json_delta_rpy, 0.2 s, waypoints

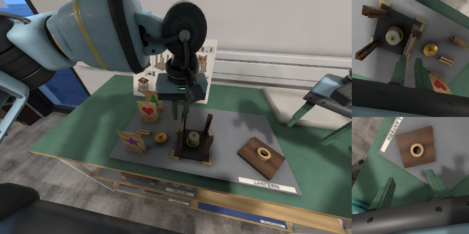R 454 -282 177, 0 0 -100, 68 73 0, 60. L 466 43 161, 0 0 -100, -17 98 0, 17. Base. Head 10 46. Camera 223 13 411, 68 12 -72, 17 -99 0

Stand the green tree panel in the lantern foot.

{"right": {"position": {"x": 0.2, "y": 0.3, "z": -0.1}, "rotation": {"roll": 0.0, "pitch": 0.1, "yaw": 0.0}}, "left": {"position": {"x": 18.7, "y": 15.9, "z": -0.5}, "rotation": {"roll": 0.0, "pitch": 0.0, "yaw": 9.0}, "grip": 0.22}, "base": {"forward": 0.0, "left": 0.1, "turn_left": 0.0}}
